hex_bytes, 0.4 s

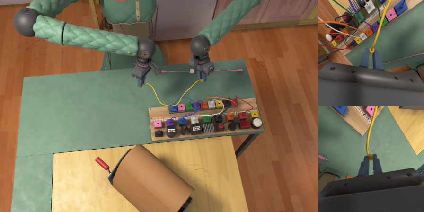R -56 1248 732, -12 96 -26, -47 -28 -84, 12. L 241 1250 764, 19 96 -20, -72 28 64, 12. Base. Camera 1451, 2 90 44, 100 -2 0

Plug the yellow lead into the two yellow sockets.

C7F4CE6C48179E0A01FFF4E04E984E7FB9E35E8FFF800800800
